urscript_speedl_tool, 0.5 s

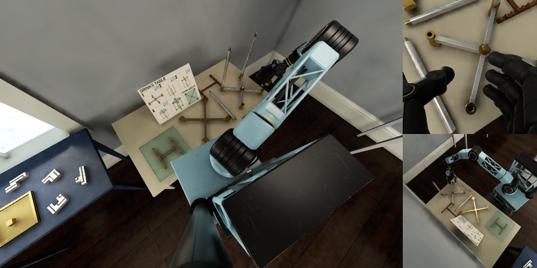R 463 778 799, -63 77 -6, -10 0 100, 49, tips 0 -37 176, 30 36 178, 0 36 178, -30 35 178. Base. Camera 1615, 0 91 41, 100 0 0

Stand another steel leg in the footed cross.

speedl(in_tool([-0.018, -0.098, 0.018, 0.22, -0.54, -0.40]), a=5)
rq_move(172)
set_thumb([0.000, 0.000, 0.000])
set_index([0.000, 0.000, 0.000])
set_middle([0.000, 0.000, 0.000])
set_ring([0.000, 0.000, 0.000])
set_base([0.000, 0.000, 0.000])
